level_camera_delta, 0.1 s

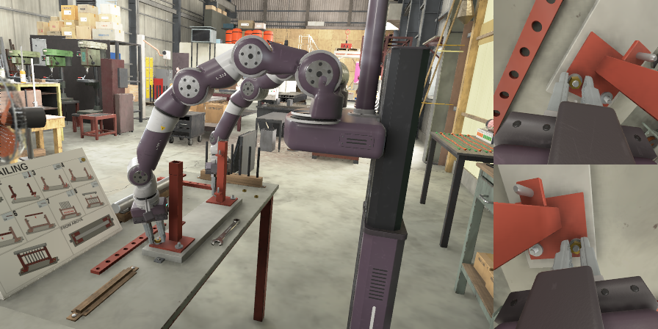R -97 483 1438, 2 96 -28, -96 9 25, 17. L -240 482 987, 14 96 23, 98 -17 8, 24. Base. Camera 527, 1 24 97, 100 -5 0

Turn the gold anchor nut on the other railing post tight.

R501500500500501499483 L500500500500500500510 B500500500
